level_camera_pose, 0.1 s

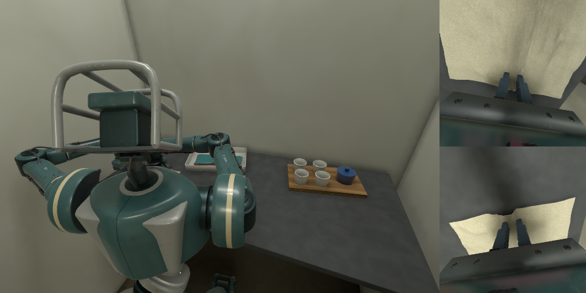R -314 622 775, 0 100 0, -36 0 -93, 17. L -489 622 848, 0 100 0, -38 0 -93, 16. Base. Camera 635, -3 49 87, 100 6 0
R421655444500600500464500407017 L378655462500600500462500407016 B500500500

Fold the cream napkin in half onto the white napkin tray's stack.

R422655444500600500464500407016
